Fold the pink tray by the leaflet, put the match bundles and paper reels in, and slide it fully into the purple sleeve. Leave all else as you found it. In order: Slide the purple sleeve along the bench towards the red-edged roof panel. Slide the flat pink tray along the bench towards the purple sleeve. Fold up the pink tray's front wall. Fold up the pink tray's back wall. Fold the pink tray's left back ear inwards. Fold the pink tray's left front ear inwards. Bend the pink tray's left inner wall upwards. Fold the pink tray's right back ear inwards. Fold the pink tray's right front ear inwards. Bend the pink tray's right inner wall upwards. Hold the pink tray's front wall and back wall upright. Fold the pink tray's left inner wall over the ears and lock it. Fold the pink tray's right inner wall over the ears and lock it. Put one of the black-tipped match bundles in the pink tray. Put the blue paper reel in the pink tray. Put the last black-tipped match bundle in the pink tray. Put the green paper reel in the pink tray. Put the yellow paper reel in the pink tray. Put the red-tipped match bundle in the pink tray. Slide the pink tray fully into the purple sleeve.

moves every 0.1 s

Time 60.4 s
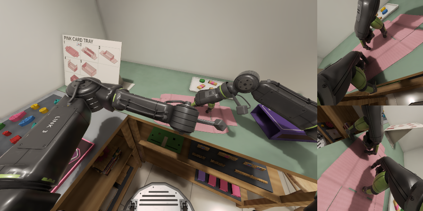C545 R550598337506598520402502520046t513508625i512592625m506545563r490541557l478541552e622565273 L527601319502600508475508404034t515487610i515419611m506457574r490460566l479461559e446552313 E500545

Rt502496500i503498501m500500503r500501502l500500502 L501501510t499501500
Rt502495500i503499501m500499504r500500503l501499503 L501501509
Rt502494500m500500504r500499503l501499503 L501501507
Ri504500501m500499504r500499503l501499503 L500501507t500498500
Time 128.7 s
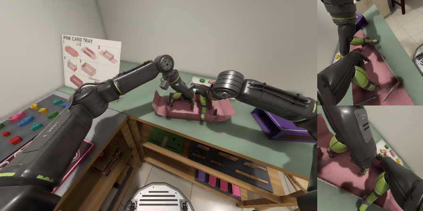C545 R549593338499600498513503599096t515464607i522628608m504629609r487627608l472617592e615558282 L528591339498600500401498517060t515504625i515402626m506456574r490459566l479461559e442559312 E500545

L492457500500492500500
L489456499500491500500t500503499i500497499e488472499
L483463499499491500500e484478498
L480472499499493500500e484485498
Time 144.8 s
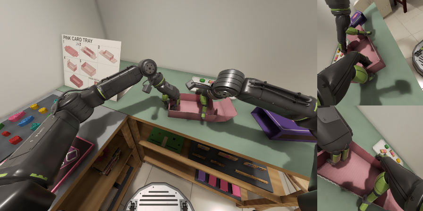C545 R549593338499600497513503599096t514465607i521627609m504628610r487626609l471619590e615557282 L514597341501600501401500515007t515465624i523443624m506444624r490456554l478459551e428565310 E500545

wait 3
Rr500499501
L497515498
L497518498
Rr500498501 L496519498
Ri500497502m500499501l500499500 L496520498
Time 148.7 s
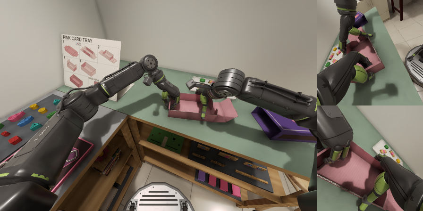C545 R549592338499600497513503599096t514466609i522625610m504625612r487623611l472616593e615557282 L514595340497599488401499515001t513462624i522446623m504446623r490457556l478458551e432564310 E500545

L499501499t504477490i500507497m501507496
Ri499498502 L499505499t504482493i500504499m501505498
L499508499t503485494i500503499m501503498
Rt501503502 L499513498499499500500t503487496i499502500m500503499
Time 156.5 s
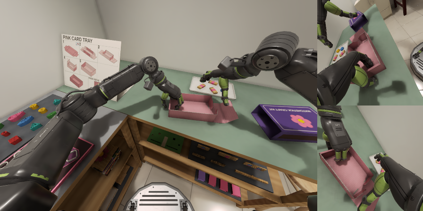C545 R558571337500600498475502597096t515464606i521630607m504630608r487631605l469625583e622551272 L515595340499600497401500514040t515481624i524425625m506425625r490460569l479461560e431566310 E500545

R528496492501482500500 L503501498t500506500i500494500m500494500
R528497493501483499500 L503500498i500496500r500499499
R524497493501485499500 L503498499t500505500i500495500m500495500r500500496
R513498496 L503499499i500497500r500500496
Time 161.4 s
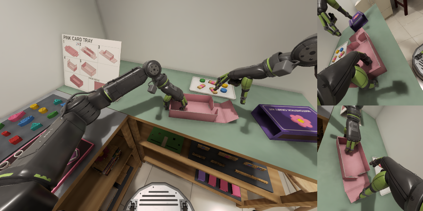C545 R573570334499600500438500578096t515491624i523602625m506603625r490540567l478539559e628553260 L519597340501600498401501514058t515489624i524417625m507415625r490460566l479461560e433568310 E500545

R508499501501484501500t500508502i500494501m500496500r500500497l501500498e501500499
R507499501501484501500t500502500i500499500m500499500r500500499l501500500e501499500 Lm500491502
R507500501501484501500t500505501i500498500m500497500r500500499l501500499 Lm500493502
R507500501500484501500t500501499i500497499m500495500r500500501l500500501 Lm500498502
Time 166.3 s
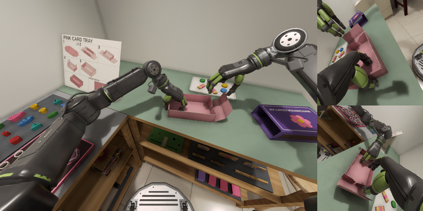C545 R567570337490600501402490517064t515507625i524586625m506586625r490540566l478539560e622555273 L519598339501600498401501514055t515489624i524418626m506418625r490460566l479461560e434568310 E500545

R536499484499514496500t500503500m500495500r500501500l501500500
R535500485499513496500t500503499i500495500m500495500r500500501 Lm500487502
R535500486498513495500t500503499i500496500m500495500r500500501
R532500486498513495500t500504500i500495500m500495500 Lm500492501
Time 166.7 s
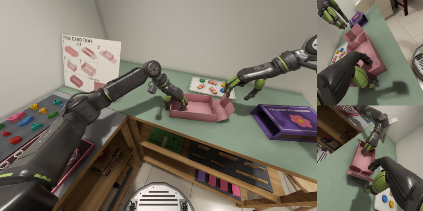C545 R580570332496600501406496535054t515511624i524581625m506581625r490540566l479539560e628554261 L519597340501600498401502514059t515489624i524418626m507412626r490460566l479461560e433568310 E500545

R522504491499508497500t500504500i500495500m500495500 Lm500495502
R511509497t500504500i500495500m500496500 Lm500498502
R505513501500499500500t500504500i500497500 Lm500499502
R503515501500498500500 Lm500501501
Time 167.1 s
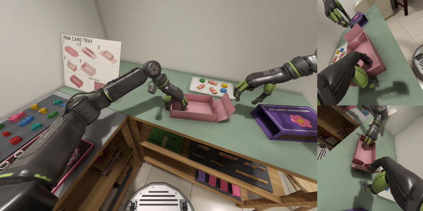C545 R589573329499600500410499544044t515516624i524575625m506575625r490540566l479539560e630554255 L519597340502600498401502514060t515489624i524418626m506410626r490460566l479461560e433569310 E500545

R500518501500497500500t500509499i500496499m500495499r500500498l500500498 Lm500502501
R496518501500496500500t500502500i500499500m500499500r500500499l500500499 Lm500503501
R486510503500494500500i500501500m500501500r500500501l500500501 Lm500505501
R476500505500493499500t500499500i500501500m500501500r500500501l500500501e496500514 Lm500506501
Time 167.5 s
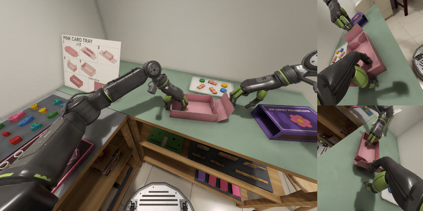C545 R587581330499600500407499538037t515521624i524573625m506573625r490540565l479539559e629556256 L519597339502600498401502514059t515489624i524418626m506411626r490460566l479461560e433569310 E500545

R472495506500492499500t500499500m501501500e493499520 Lm500506501
R472493506500492500500i500501500e492500521 Lm500507501
R472495506500491500500t500504500i500498500m500499500r500500499l500500499e491501521 Lm500508501
R472497506500491500500t500509499i500496500m500496500r500500497l500500497e490500522 Lm501510500
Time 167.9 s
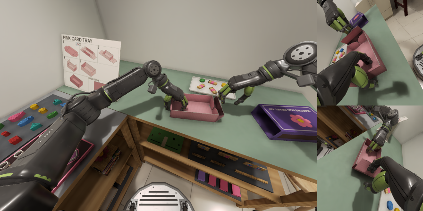C545 R575579332500600500403500526037t515521624i524574625m507573625r490540566l479539560e626556265 L519597339502600498401502514059t515489624i524418626m506412626r490460566l479461560e433569310 E500545

R474499505500491500500t501514497i499493499m500494498l501500497 Lm501510500
R476502504500492500500t501509498m500495499r500500497l501501497 Lm500511500
R480505503500495500500t500493501i500502500m500502501r500500502l500500502 Lm500509500
R485508502t499490502i501503501r500500502l500500502
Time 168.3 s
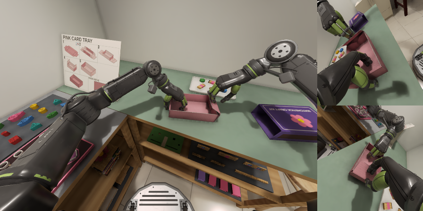C545 R566579335500600499401500515021t516531622i523567624m506568624r490540563l479540557e622556272 L519597339501600498401502514053t515489624i524418626m507422625r490460566l479461560e433568310 E500545

R491511501m500504502l500499502 Lm500501501
R494513500i501502501m500501501r500500501l500500501 Lm500499501
R496513500 Lm500497502
R498513500 Lm500496502
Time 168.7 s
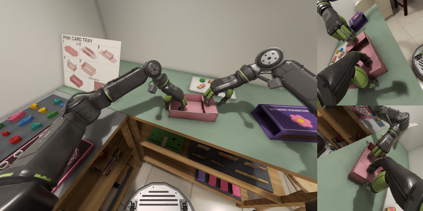C545 R563585335500600499401500515032t515523624i524571625m506570625r490540566l479539559e622558273 L519597339501600498401501514053t515489624i524418625m507424624r490460566l479461560e433568310 E500545

R499513500i500499500m500501500 Lm500495502
R500513499m500499500 Lm500493502
R501513499t500505499i499497499m500497499 Lm500492502
R501512499t500507499i499496499m500496499r500501498l500500498 Lm500491502
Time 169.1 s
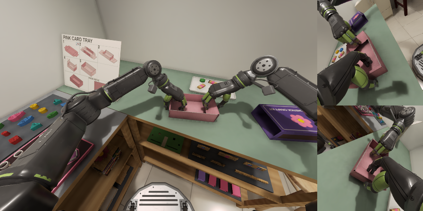C545 R563591335500600499401500515031t515524624i524570625m506569625r490540566l479539559e622560272 L519597339501600498401501514053t515489624i524417626m506423625r490460566l479461560e433568310 E500545

R501510499r500500497 Lm500490502
R501507499i500499500r500500497l501500497 Lm499490502
R501505500t500502500i500499500m500498500r500500498 Lm499489502
R501503500t500502500i500498500 Lm499489502
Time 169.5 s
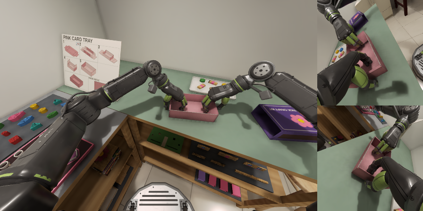C545 R564595335500600499401500515022t515529623i523567625m506567624r490540562l479539556e623562271 L519597339501600498401501514055t515489624i524417626m506419625r490460566l479461560e433568310 E500545

Rm500498500 Lm500491502
R500498499t500502500i500498500m500498500 Li499501499
R500497499t500503500i500498500m500497500 Lm501494502
Rt501504499i500497499l500501500
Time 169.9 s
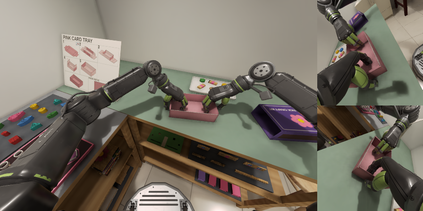C545 R564595335500600499401500515020t515531623i523566625m506565625r490540562l479539556e623562270 L519597339501600498401501514057t515489624i523419625m506416625r490460566l479461560e433568310 E500545

R499497500t501506499i500496500m500495499r500501499 Li500499500m501495502
Rt501507498i500495499m500495498l500501499 Li501499501m501496503
Rt501508498m500494498
Rt501510497i499494498m499494498r499500499l500500499
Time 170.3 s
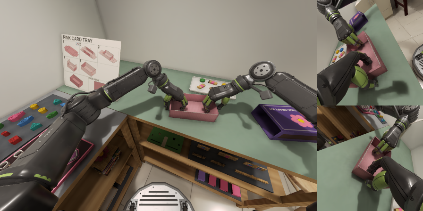C545 R564594335500600499401500515016t516532623i524563625m507563624r490541561l479540555e623562270 L519597340501600498401502514057t515489624i524417625m506416625r490460566l479461560e433568310 E500545

Rt501511497r499500498l500500499 Lm501496502
Rt501512497i499495499m499494498
Rt501513496i499495499l500500499
Rt501515495i499494499m500494498r500501499 Lm501497502
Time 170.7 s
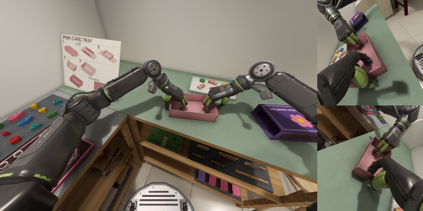C545 R564594335500600499401500515013t516533623i523561624m506561624r490541560l478541554e623562270 L519597340501600498401502514057t515489624i524417626m506416625r490460566l479461560e433568310 E500545

Rt501516495m500493498r500501499l500500499
Rt501517494i499493498m500493497r500501499
Rt501518494i499492498m500492497r500501499l501501499 Lm500497502
Rt501520493m500491497r500501498l501501499
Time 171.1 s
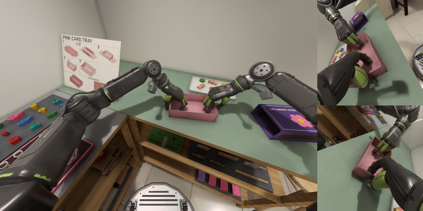C545 R564594335500600499401500515010t515534623i523560625m506560624r490542558l478541553e623562270 L519597340501600498401502514056t515489624i524417626m506417625r490460566l479461560e433568310 E500545

Rt502521492i499492497
Rt502522491i499491497m499491496l500500499
Rt502523491m499491496r500500499l500500499
Rm499491496
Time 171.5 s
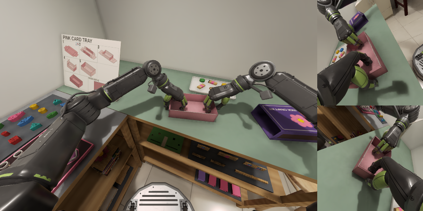C545 R564594335500600499401500515006t515537623i523558624m506558624r490543557l478541552e623562270 L519597340501600498401502514056t515489624i524417626m506418625r490460566l479461560e433568310 E500545

Ri499491497m500490496
Rm500490495
Rr500501499 Lm501494502
hold
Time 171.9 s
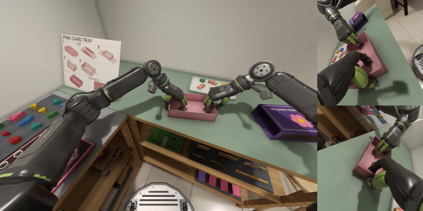C545 R564595335500600499401500515003t515538623i523557624m507557624r490543556l478541551e623562270 L519597340501600498401502514055t515489624i524417626m506420625r490460566l479461560e433568310 E500545

Lm501493502
Rt502522490i498491496m499490494
R498498499t502524489i498490495m499489494 Lm501492502
Rt502525489i498488496m499487494
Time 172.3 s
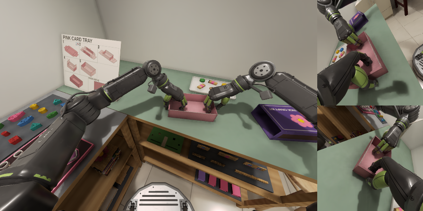C545 R564595335500600499401500515002t515539622i523556624m507556624r490543556l478541551e623562270 L519597340501600498401501514055t515489624i524417626m506420625r490460566l479461560e433568310 E500545

R498498500
Ri498489496l500500499 Lm500491502
hold
Lm500490502
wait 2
Lm501490502
hold
Lm501489502
hold
R497499499t502521491i499491496m498490494
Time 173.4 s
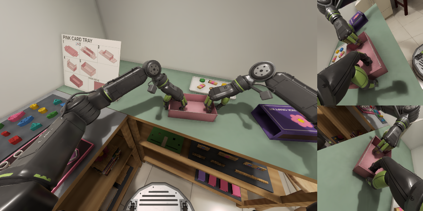C545 R564595335500600499401500515001t515539622i522555624m508555624r490543556l478541550e623562270 L519597340501600498401501514056t515489624i524417626m506419625r490460566l479461560e433568310 E500545

R497503499t501516494i500494498m498492496 Li499501499
R497507500t501513496i500496499m498494497 Lm501488502
R498511500500499500500t500510497i500498499m499496498 Li500501500
R498515500t500509497i500499499m500497498
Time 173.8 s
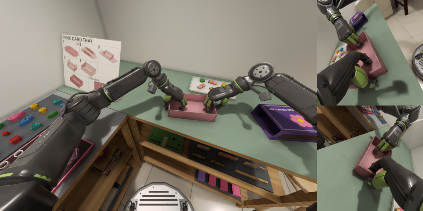C545 R564596335499600500401499515001t515538623i523554624m506554624r490543556l478541550e623562270 L519597340501600498401501514055t515489624i523418625m506418625r490460566l479461560e433568310 E500545

R499516500t500509497i500501500m500499500 Li500500501
R499518499t501509497i500499500 Lm501489503
R500518499t501509497 Li500499500
Rt501509498i499500500
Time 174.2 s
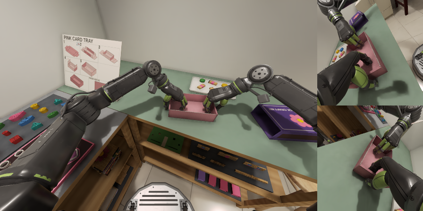C545 R564597336500600502401499514003t515535624i523554624m506554623r490544554l478541550e623563270 L519597340501600498401501514057t515489624i523418626m506415626r490460566l479461560e434568311 E500545

R500517499t501509498i500501500 Lm501493502
R501518499t501509498m500501500
R501518499 Lm501496501
R501518498t501509497 Lm501499501
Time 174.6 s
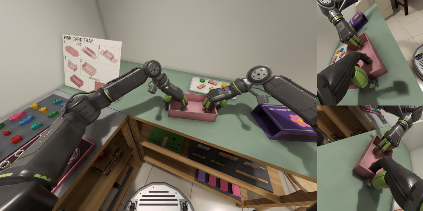C545 R564597336500600503401500514005t515534624i523555624m506554623r490543553l478541550e624563271 L519597340501600498401502514060t515489624i524417625m506410626r490460566l479461560e434568311 E500545

Lm501501501
R500501502500500500500 L500501502500500500500m501503501
Lm501505501
Lm500505500
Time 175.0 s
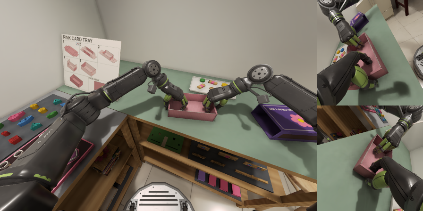C545 R563597336500600505401500513004t516536624i523555624m506555624r490544555l478541550e623563270 L519597340503600498401503514059t515489624i524417625m507413627r490460566l479461560e433569310 E500545

Rm500499500 Lm499504500
L498501499m499505500
Lt500499500m499502499
R500504498497501500500 Lt500494500i500503500m500503499r500500499l500500499
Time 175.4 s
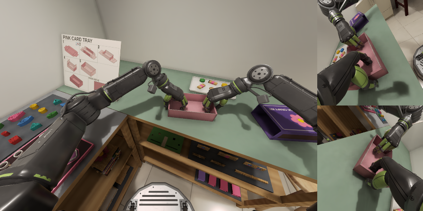C545 R563597336500600504401500514004t516536624i523555624m506555624r490544555l478541550e623563270 L519597340502600498401502514057t515489624i524418625m506415626r490460566l479461560e433568310 E500545

R500506497496501500500 Lt500492500i500504500m500503499r500500497l501500497
R500509496496501500500
R501511495495501501500 Lt500495500r500500497l501500497
Lt500497500r500500497
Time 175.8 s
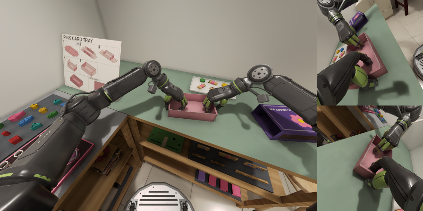C545 R564597336499600502401499515004t515535624i523555624m506554624r490544554l478541550e623563270 L519597340502600498401502514051t515485625i524421625m507417625r490460563l479461556e433568310 E500545

Rt501508498 Lt500499500r500499498l500499498
Li500499500m500501500l500499500
Lr500499501l500500501
Lt500500499m499500500
R501506497t501506498i500501500m500501500r500499502l501499501 L500498499r500500502l500501502
R500498499t501501500i500504501m500505501r500499504l501498505 L500496499
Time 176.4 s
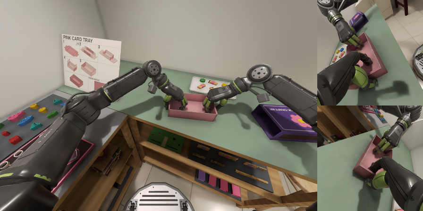C545 R564597336500600501401500514004t515535624i523555624m506554624r490544555l478541550e623563270 L519597340502600498401502514052t515487624i524420625m506418625r491459563l479461557e433568310 E500545

R499495499t500494500i500510501m500510501r500499508 L499494500m500499500
R499492499t500495500i500506501m500507501r500498508l501499507 L499491499t500499501r500500501l500500501
R498484499t500491501i500508501m500508501 L499484499t500502501i500497500m501500500r499500502l500500502
R498475499t500496500i500504500m500504500l500500504 L499477499
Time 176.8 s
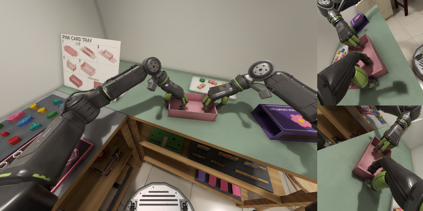C545 R563593335499600499401500515019t515530624i523563625m506564625r490541563l479539558e622562271 L519593339501600498401502514053t515487624i524420625m506417625r490459565l479461558e433566310 E500545

R501470499t500494500i500506500m500506500r500500502 L499471499
R505469498t500498500i500502500m500502500r500500502 L499467498r500500501
R515472497500502500500t500497500i500503500m500503500 L499470499
R526477495500503500500t500498500i500503500m500503500r500499501 L499475499
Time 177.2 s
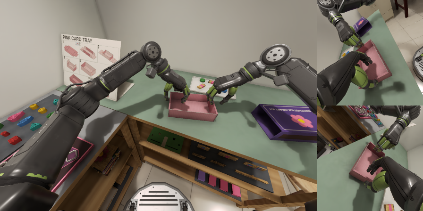C545 R567581335499600499401499516028t515525624i523568625m506568625r490541565l478539560e622558272 L519580339501600498401502514056t515489625i524418625m507417625r490460566l478461560e435559311 E500545

R538486493500504500500 L500485499
R546494492500505500500t500498500e512494478 L499494499
R550498492499505499500e511493478 L499499499
R550498492500504499500t500498500i500501500m500501500
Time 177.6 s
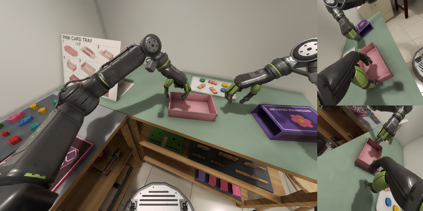C545 R586577332499600499403499523033t515523624i523571625m506571625r490540566l478539560e627555263 L519577339501600498401501514056t515489625i524418625m507417625r490460566l478461560e435557311 E500545

R550499492500504499500
R550500491500505499500t500498500i500502500m500502500
R550499491500505500500
R550499492500505500500
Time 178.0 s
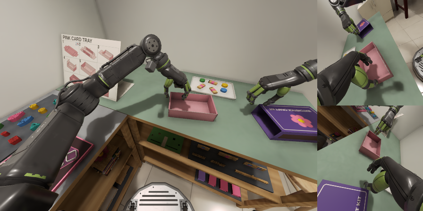C545 R608577329499600499404499529037t514521624i523573625m506573625r490540566l478539560e629555256 L519577339501600498401502514056t515489625i524418625m507417625r490460566l478461560e435557311 E500545

R543499493500504499500
R534499494500503499500
R519498496
R506498498
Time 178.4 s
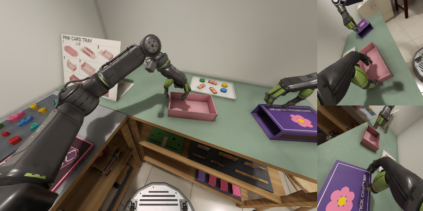C545 R623577326499600499406499534037t514521624i523573625m506573625r490540566l478539560e629554255 L519577339501600498401502514056t515489625i524418625m507417625r490460566l478461560e435558311 E500545

hold
hold
hold
hold
L498499499
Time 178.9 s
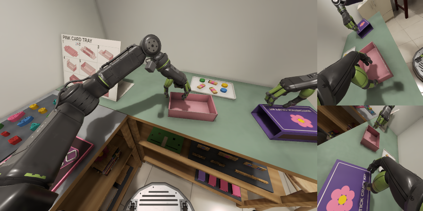C545 R624577326499600499406500534037t514521624i523573625m506573625r490540566l478539560e629554255 L519577339501600498401502514056t515489625i524418625m507417625r490460566l478461560e435558311 E500545

R498498499
hold
hold
R499499499
hold
